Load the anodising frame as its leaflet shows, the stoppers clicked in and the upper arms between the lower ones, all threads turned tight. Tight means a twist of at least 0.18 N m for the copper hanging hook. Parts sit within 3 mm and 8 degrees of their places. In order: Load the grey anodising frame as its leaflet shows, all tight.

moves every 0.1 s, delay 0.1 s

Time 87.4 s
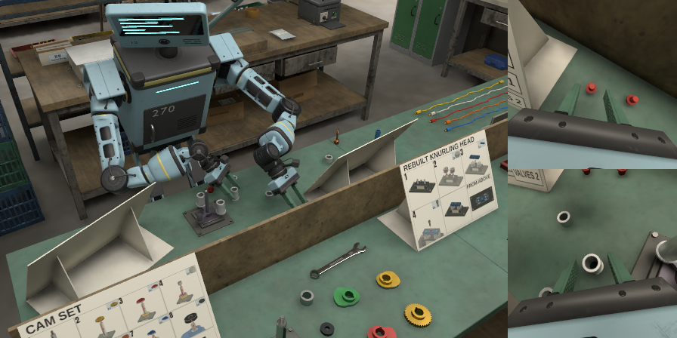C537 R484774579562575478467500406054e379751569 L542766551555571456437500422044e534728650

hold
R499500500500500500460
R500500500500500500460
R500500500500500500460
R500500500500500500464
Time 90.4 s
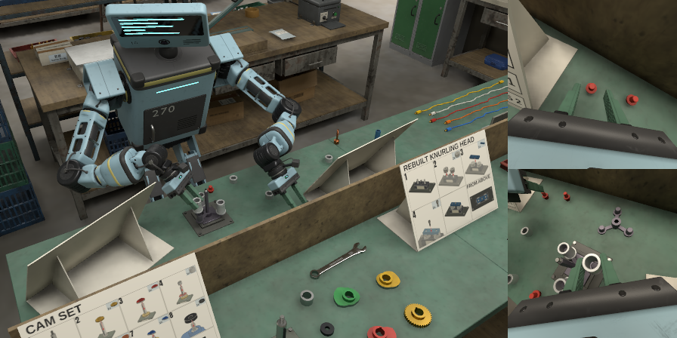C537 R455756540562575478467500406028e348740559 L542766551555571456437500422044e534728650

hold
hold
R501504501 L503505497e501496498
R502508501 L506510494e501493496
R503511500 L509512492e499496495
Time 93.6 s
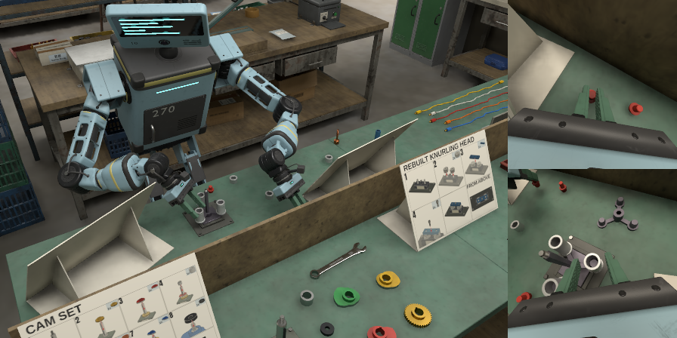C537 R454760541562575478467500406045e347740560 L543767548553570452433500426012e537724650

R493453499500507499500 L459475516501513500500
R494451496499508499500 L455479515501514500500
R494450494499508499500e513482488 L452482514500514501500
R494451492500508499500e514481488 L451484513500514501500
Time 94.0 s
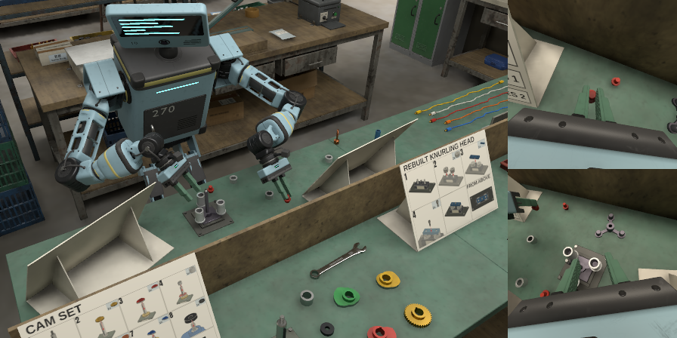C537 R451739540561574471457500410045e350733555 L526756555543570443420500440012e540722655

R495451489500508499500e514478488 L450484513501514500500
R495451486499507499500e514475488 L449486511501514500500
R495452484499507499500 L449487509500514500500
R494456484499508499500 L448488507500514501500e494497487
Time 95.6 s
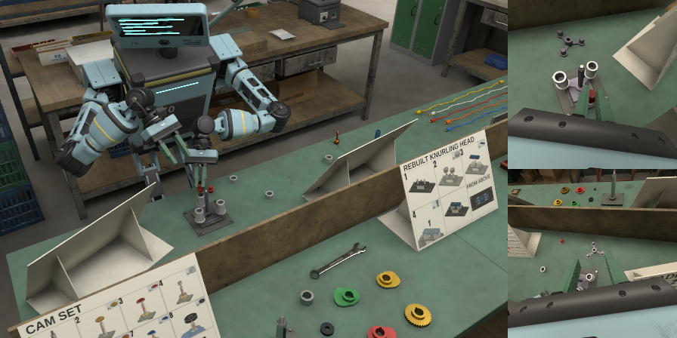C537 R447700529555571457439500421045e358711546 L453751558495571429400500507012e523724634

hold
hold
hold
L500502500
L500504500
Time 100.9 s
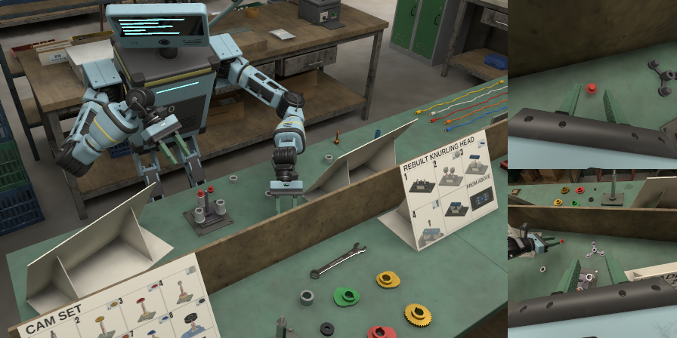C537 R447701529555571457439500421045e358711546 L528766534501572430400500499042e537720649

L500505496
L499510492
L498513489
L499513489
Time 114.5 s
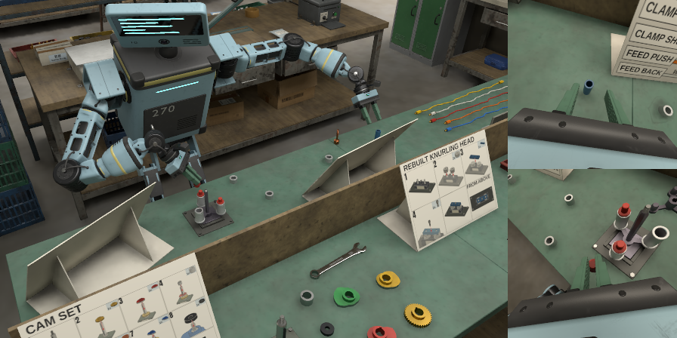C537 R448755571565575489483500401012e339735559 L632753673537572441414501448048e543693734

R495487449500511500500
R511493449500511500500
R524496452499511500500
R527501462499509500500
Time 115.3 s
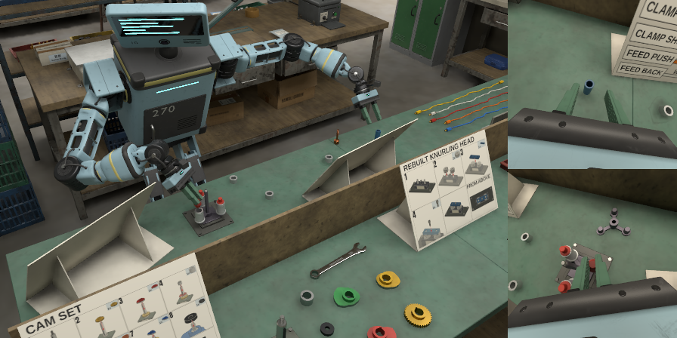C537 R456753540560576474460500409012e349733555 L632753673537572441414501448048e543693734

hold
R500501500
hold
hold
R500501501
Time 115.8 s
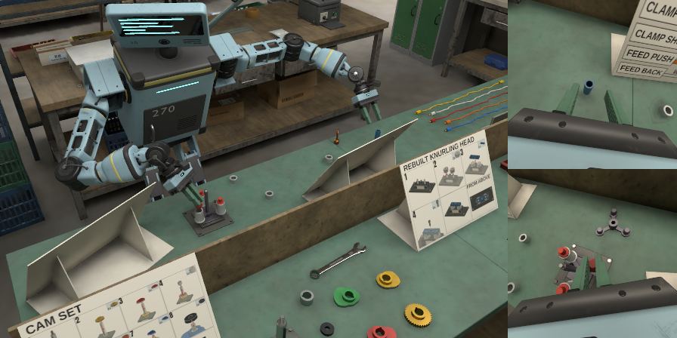C537 R456753540560576474460500409012e349734555 L632753673537572441414501448048e543693734

R500504500
R501506500
R501506500
R500506500
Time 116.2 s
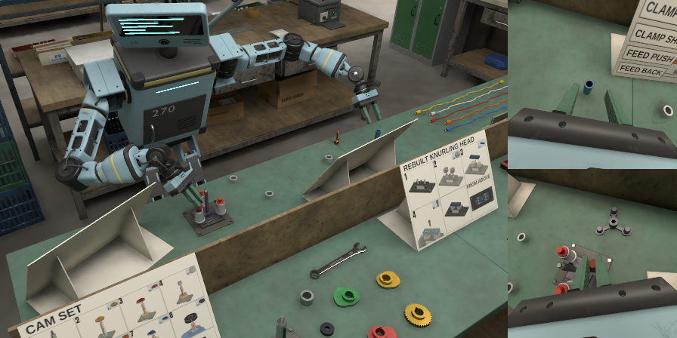C537 R456755540560576474460500408012e349734556 L632753673537572441414501448048e543693734

R500506500
R500506500
R500505500
R500506500
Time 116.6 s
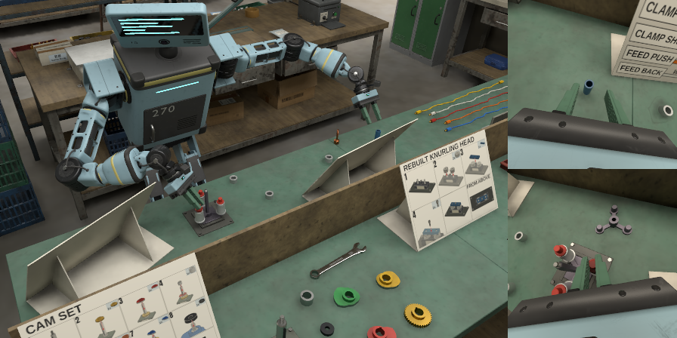C537 R456758540560576474460500409012e348735556 L632753673537572441414501448048e543693734

R500506500
R500506500
R500508500
R500511500
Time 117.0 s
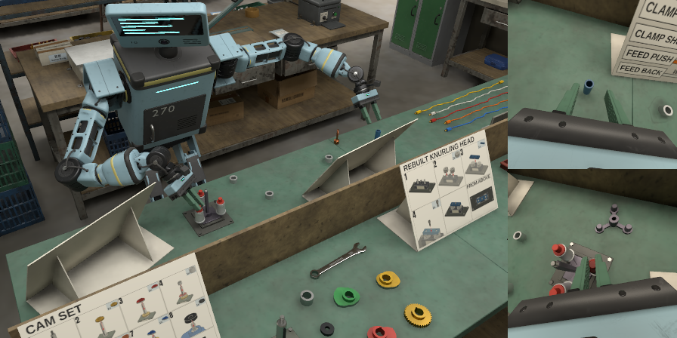C537 R456758540561575473460500408012e348736557 L632753673537572441414501448048e543693734

R500513500
R500515501
R500517501501501502500
R500519500
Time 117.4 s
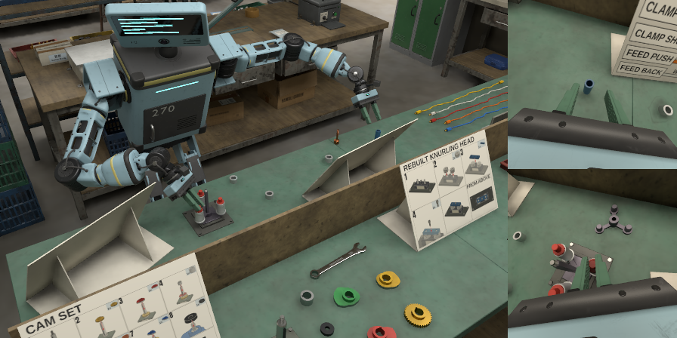C537 R456759540562574472459500409012e347736557 L632753673537572441414501448048e543693734

R501501499500500501500
R501501500501500502500
hold
hold
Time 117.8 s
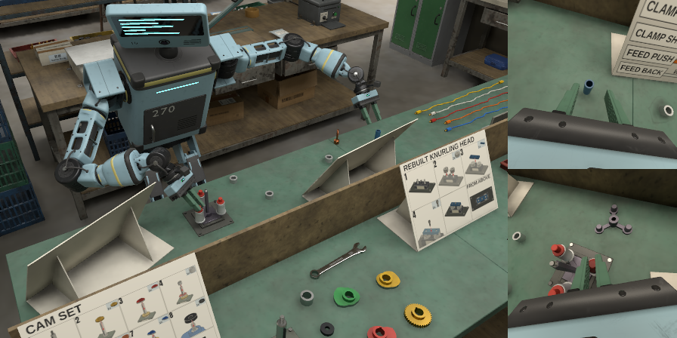C537 R456759540561575473459500409012e348736557 L632753673537572441414501448048e543694734

hold
hold
R500501501501500501500 L503506499
L505513497
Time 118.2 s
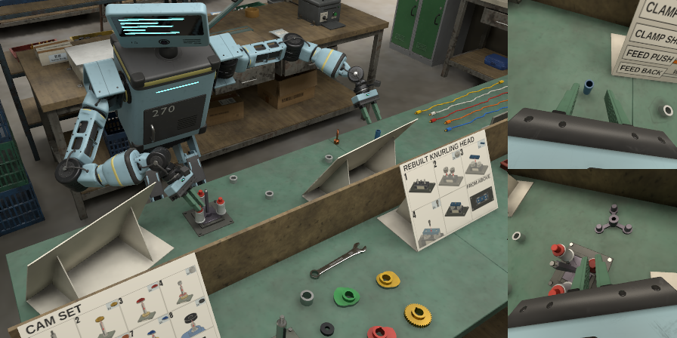C537 R456759540560575473459500409012e348736557 L632754673537572441414501448048e543694734

L508520493500500501500
L510523491499500501500
L509520490
L506515491
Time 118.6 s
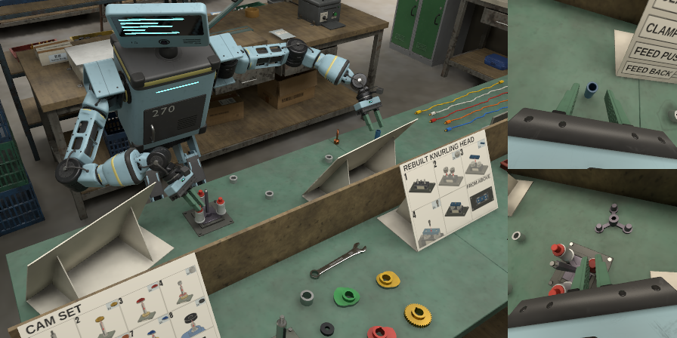C537 R456759540560575473459500409012e348736557 L636762670536572440414500449048e547699726

L504512493
L504509495
L502505497
L501502499
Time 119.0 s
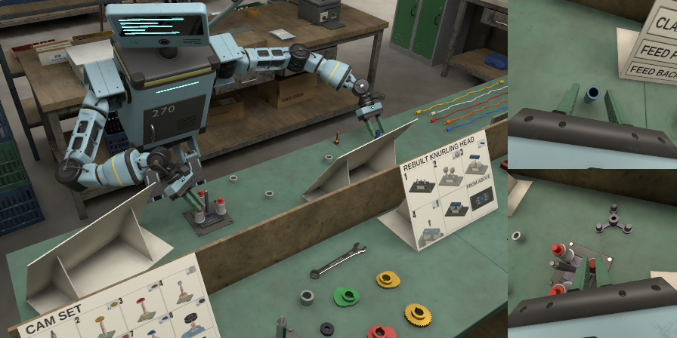C537 R456759540560575473459500409012e348736557 L638766667536572440414500448048e548701722

hold
hold
R500501501501500501530 L500500500500500500460
L500500500500500500460
L500500500500500500460
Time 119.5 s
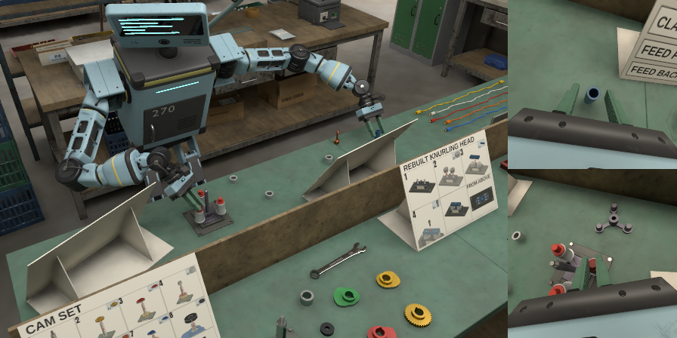C537 R456759540560576473459500409026e348736557 L638766667536572440414500448036e548701722

R500500499 L500500500500500500471
hold
hold
R500498500 L500499500
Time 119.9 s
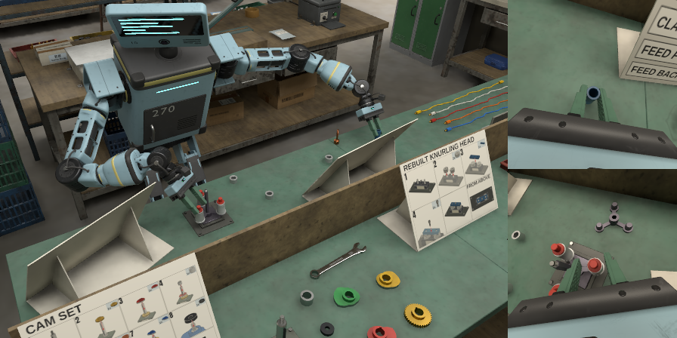C537 R456759540560576473459500409042e348736557 L638766667536572440414500448020e548701722

R497492501 L500492500
R493483503499501499500 L497483498500501500500
R483473505499505498500 L485476490500503500500
R473467508499509498500 L472473481500506500500
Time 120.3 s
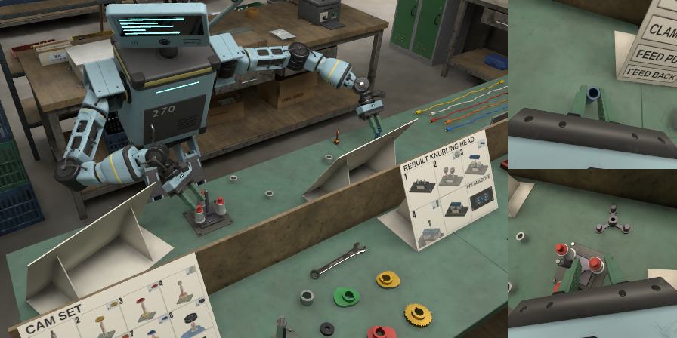C537 R453752541560575471456500410042e346733556 L635760665535572440413500450020e547698726

R466467510499511497500 L462474474500507500500
R464471510498511497500 L458479471500508501500
R470479508499509498500 L456482469500508501500
R480486506499506499500 L456484469500508501500
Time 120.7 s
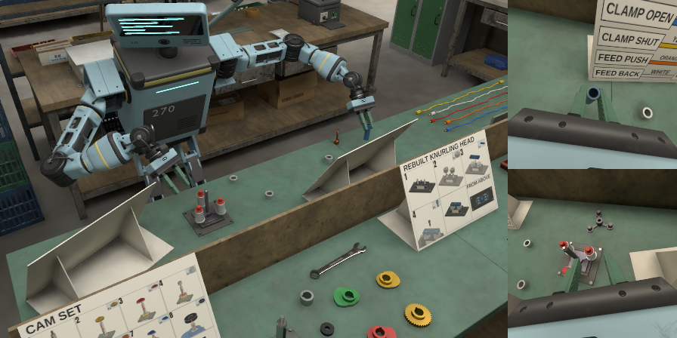C537 R438740546558571460443500418042e336728556 L618750654528572436408500460020e542693734

R491493503 L455485469500508500500
R497497500500501500500 L455486469500508500500
L455487469500508501500e498500504
L455487468500508501500
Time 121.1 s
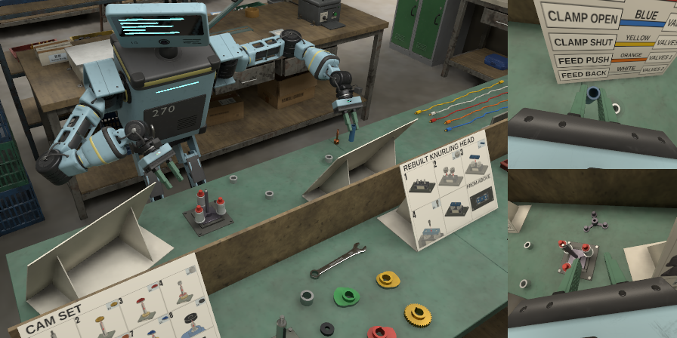C537 R436738546557571458441500419042e334727556 L598744641521572434404500470020e540691738

L454487468500508500500
L454489468500508500500
L454489468500508501500
L454489468500508501500
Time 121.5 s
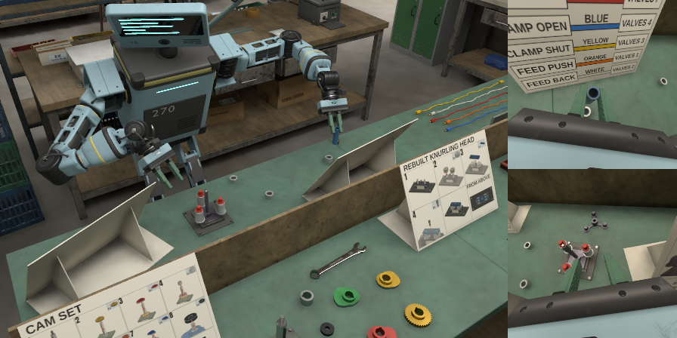C537 R436738546557571458441500419042e334727556 L578739627513572432402500482020e542691736

L454489468500508500500
L454490469500508500500
L454490469500508500500
L455490469499508500500
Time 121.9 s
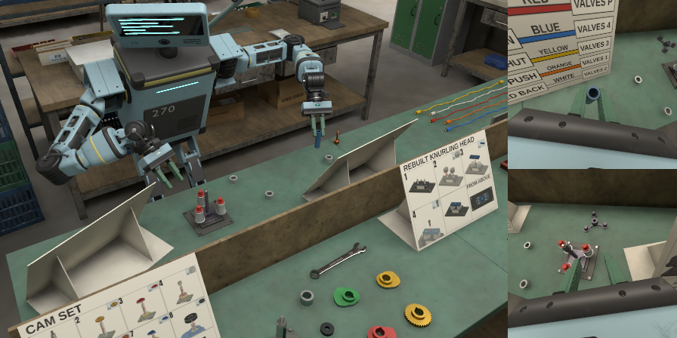C537 R436738546557571458441500419042e334727556 L558734614505572431400500493020e546694729

L455491468499508501500
L454492468500507501500e513508468
L454491468500507500500e512507463
R500501500 L454491469500508500500e511507461
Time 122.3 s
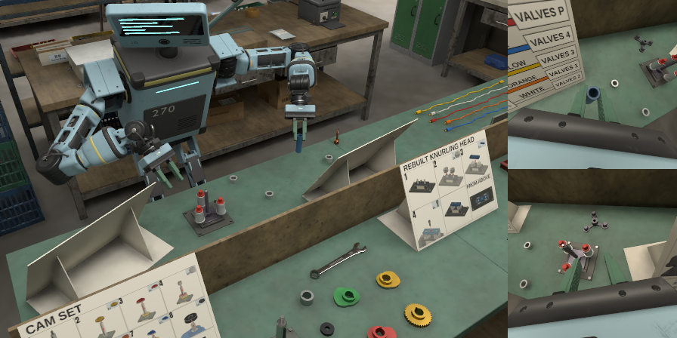C537 R436738546557571458441500419042e334727556 L538730601497572430400500504020e551697715

L454493469500508500500e509508456
L454493469500508500500e507507453
L453492468499508500500e505505452
L454494469500507500500
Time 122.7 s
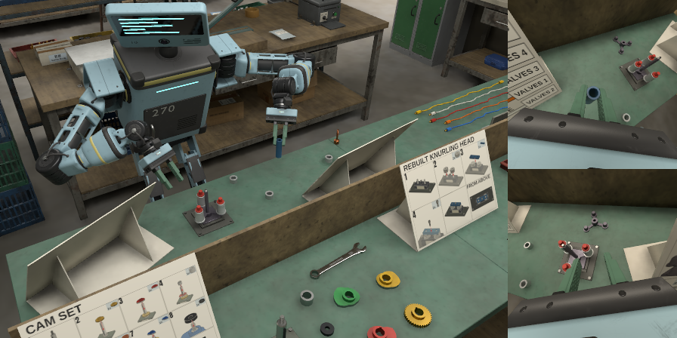C537 R436738546557571459441500419042e334727556 L518727587489572431401500516020e554700696

L454493469500507500500
L454493469500508500500
L454495469500508500500
L453496469500508500500e488499449
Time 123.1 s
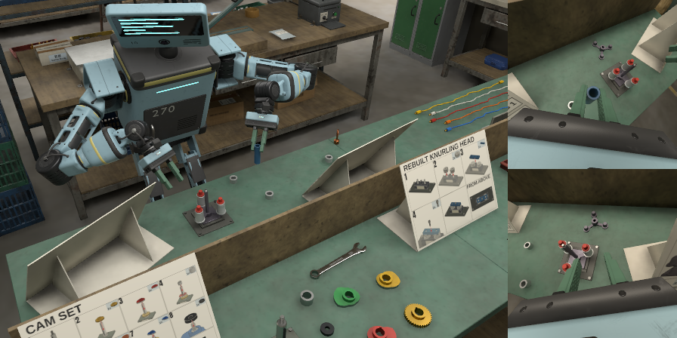C537 R436738546557571458441500419042e334727556 L498724574481572433404500527020e552702673

L453496469499508500500e485498451
L454496468499507500500e481498451
L454499469500507501500
L454499469500508501500
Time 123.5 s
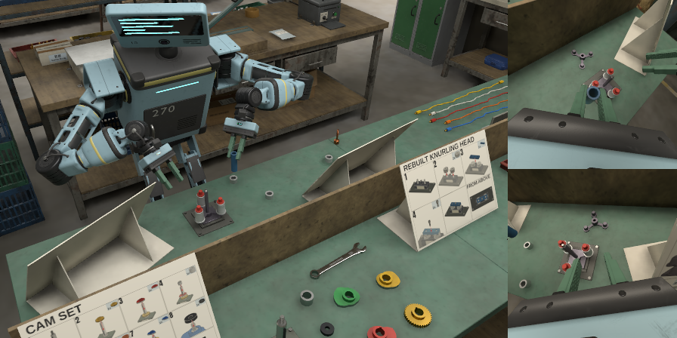C537 R436738546557571458441500419042e334727556 L478723561473572436407500538020e543702652

L454502470499508500500
L457506472499507500500
L468512479499505500500
L481516488500504500500
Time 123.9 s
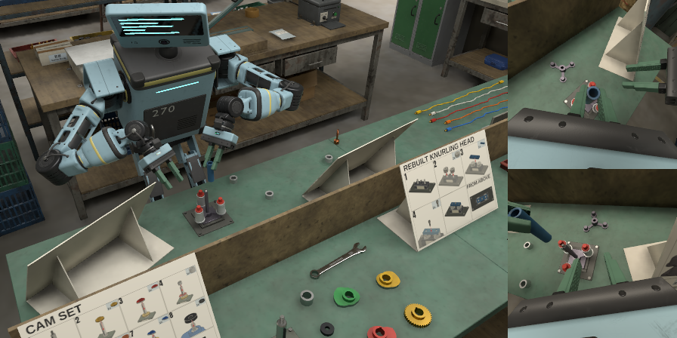C537 R436738546557571458441500419042e334727556 L460726550467572439412500547020e532704636

L493512495
L498506499
hold
hold
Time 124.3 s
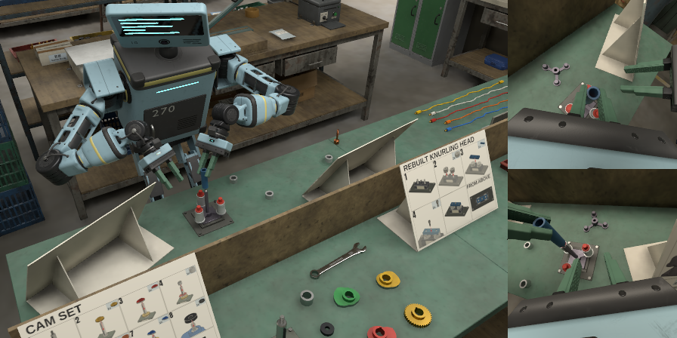C537 R436738546557571459441500419042e334727556 L458729548466572439413500549020e531706635

hold
L501504500e502499502
L502508501
L502510501
L500511500
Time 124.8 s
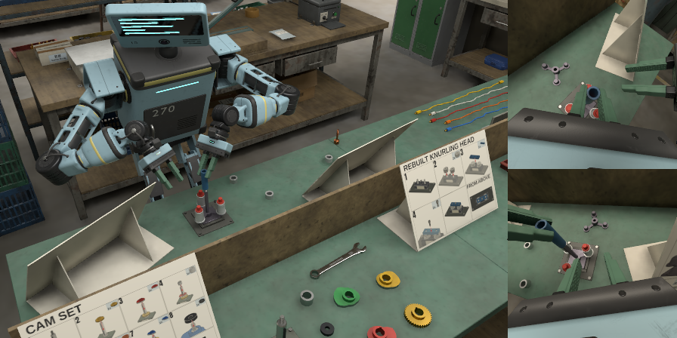C537 R436738546557571459441500419042e334727556 L458731549466572439413500549020e531706636

L500514500
L500517500
L500521500
L500522500
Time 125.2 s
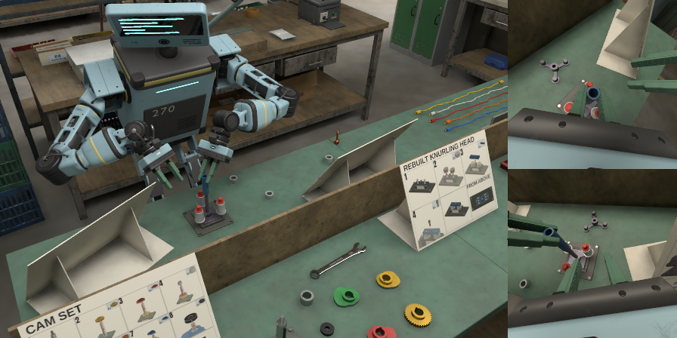C537 R436738546557571459441500419042e334727556 L458738549466572439413500549020e531710636

L500524500
L500524500
L500524501
L500522501
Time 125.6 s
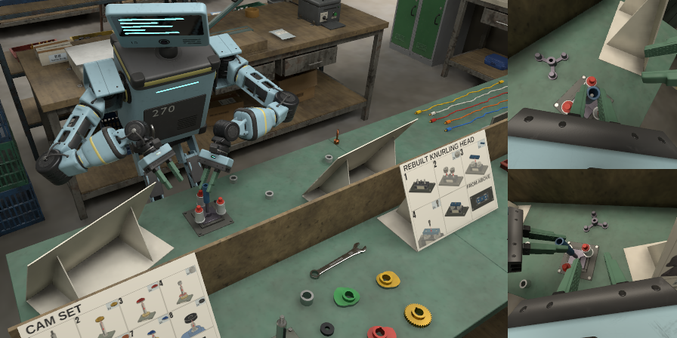C537 R436738546557571459441500419042e334727556 L458748548466572439413500549020e530716638

L500521500e499508502
L499519500
L500514500
L500510500
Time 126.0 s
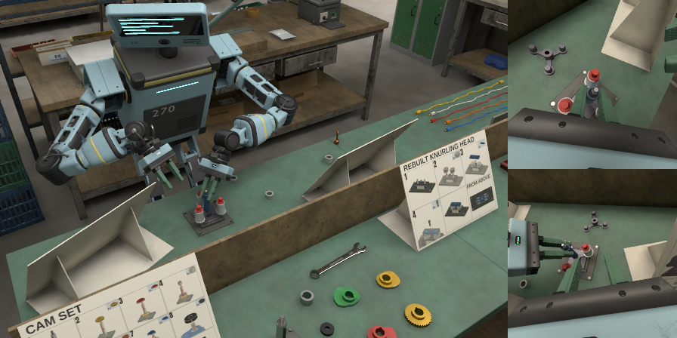C537 R436738546557571459441500419042e334727556 L458757549466572439413500549020e530720639

hold
R500500500
hold
hold
L500500500500500500500
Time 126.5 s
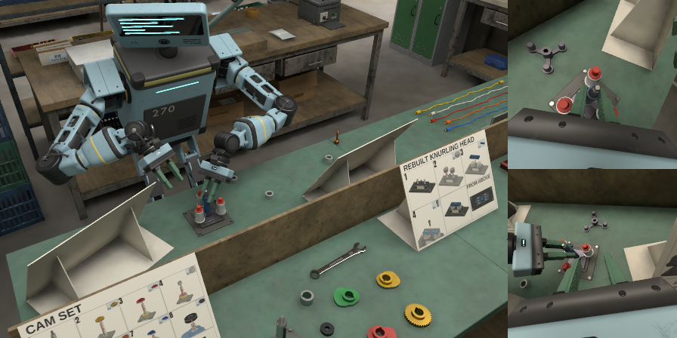C537 R436738546557571459441500419042e334727556 L458758549466571439413500549020e529720639

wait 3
L500500499500500500526
hold
L500500500
hold
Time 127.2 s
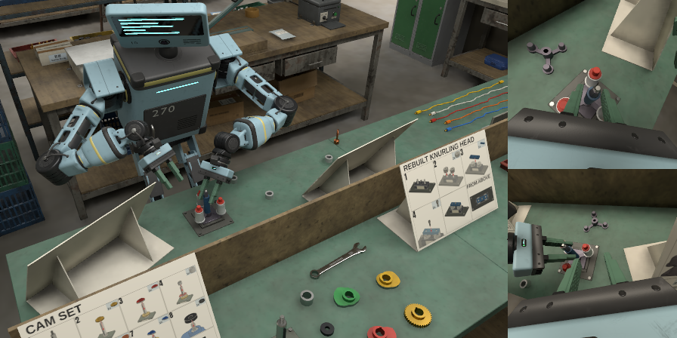C537 R436738546557571459441500419042e334727556 L458758548466571439413500549046e529720639

R499497499 L501498501
R495490497500502500500 L502493504
R490479494500503500500 L503483507
R484466491500505500500 L505471511501500500500
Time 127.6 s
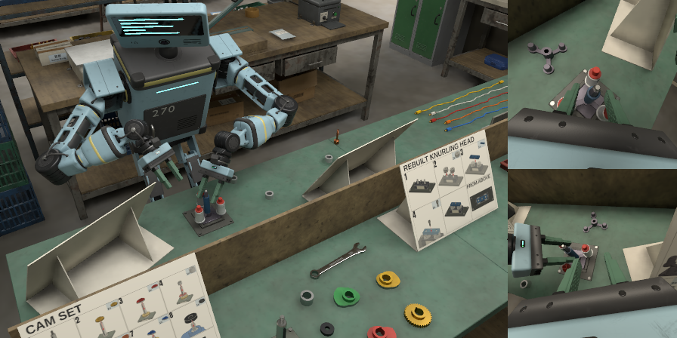C537 R435735545556571458440500420042e334725555 L459756549466571439413500549046e531719640

R480456488500506500500 L510464507501499500500
R478452487500507500500 L519467493500496500500
R477452486500507500500 L526478478500493500500
R478453486500507500500 L529493465500492500500e495490490
